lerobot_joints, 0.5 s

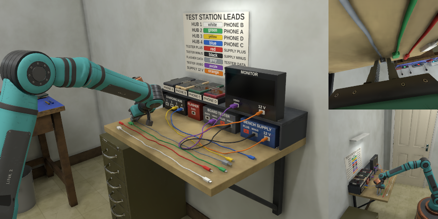R joints -10 21 96 57 63 -104, 825 311 17, 4 77 -64, -100 5 0, 21. Camera 67 -878 535, 59 74 -33, 77 -64 -7
{"j1.pos": -10.5, "j2.pos": 21.2, "j3.pos": 96.2, "j4.pos": 56.9, "j5.pos": 62.9, "j6.pos": -104.4, "grip.pos": 19}

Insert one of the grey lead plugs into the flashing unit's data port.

{"j1.pos": -10.5, "j2.pos": 21.3, "j3.pos": 96.2, "j4.pos": 56.9, "j5.pos": 62.9, "j6.pos": -104.4, "grip.pos": 0}
